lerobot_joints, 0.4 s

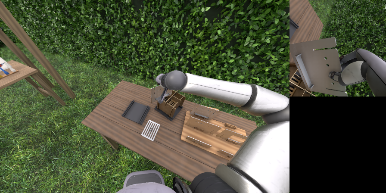R joints 123 58 69 123 61 67 -146, 519 -149 1131, 32 -37 -87, 86 50 10, 0, tips 13 32 104, 20 43 105, 4 41 105, -9 36 47. Torso joints 826. Base. Camera 129 -10 1497, 66 -6 -75, -9 -100 0
{"j1.pos": 123.1, "j2.pos": 58.2, "j3.pos": 69.5, "j4.pos": 122.8, "j5.pos": 60.9, "j6.pos": 66.6, "j7.pos": -146.0, "grip.pos": 0, "thumb_x.pos": 12.8, "thumb_y.pos": 31.9, "thumb_z.pos": 103.7, "index_x.pos": 20.1, "index_y.pos": 43.2, "index_z.pos": 104.7, "middle_x.pos": 4.1, "middle_y.pos": 41.1, "middle_z.pos": 105.1, "ring_x.pos": -8.8, "ring_y.pos": 36.5, "ring_z.pos": 46.6, "t1.pos": 825.9, "forward.pos": 0.0, "left.pos": 0.0, "turn_left.pos": 0.0}

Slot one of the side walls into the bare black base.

{"j1.pos": 115.6, "j2.pos": 40.5, "j3.pos": 71.0, "j4.pos": 110.8, "j5.pos": 59.8, "j6.pos": 55.6, "j7.pos": -147.8, "grip.pos": 0, "thumb_x.pos": 11.3, "thumb_y.pos": 42.9, "thumb_z.pos": 99.7, "index_x.pos": 18.5, "index_y.pos": 39.3, "index_z.pos": 103.2, "middle_x.pos": 4.2, "middle_y.pos": 35.8, "middle_z.pos": 102.1, "ring_x.pos": -8.8, "ring_y.pos": 36.5, "ring_z.pos": 46.6, "t1.pos": 826.1, "forward.pos": -0.2, "left.pos": 0.0, "turn_left.pos": 0.0}
